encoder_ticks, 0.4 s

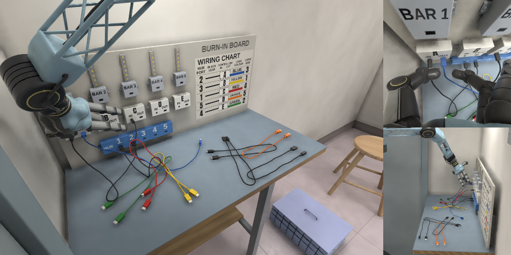R joints -22 84 48 73 63 -59 17, 760 595 182, 64 2 -76, 10 -99 5, 23, tips 0 -26 158, 30 124 158, 0 20 160, -30 123 158. Torso joints 773. Camera 147 392 505, 83 -22 -51, -27 -96 -3
1801,3001,2598,2884,2765,1380,2243,23,0,-26,158,30,124,158,0,20,160,-30,123,158,773

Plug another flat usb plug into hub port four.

1864,2953,2585,3043,2728,1303,2374,20,0,-23,158,30,125,157,0,21,160,-30,124,158,772
